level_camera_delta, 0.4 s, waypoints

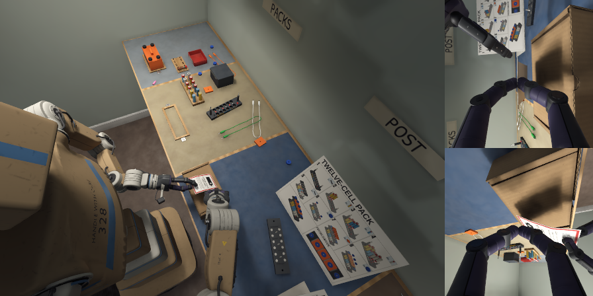R 1 867 299, -1 83 56, -100 0 -3, 0, tips 0 -8 145, 0 6 146. L -92 873 325, 96 27 2, -26 96 -13, 0, tips 0 4 145, 0 -7 146. Base. Camera 1869, 3 86 50, 100 -3 0

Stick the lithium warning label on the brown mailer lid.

R494513517500489500500t500502499i500496499 L507512501500496500501t500486493i500523488 B500500500
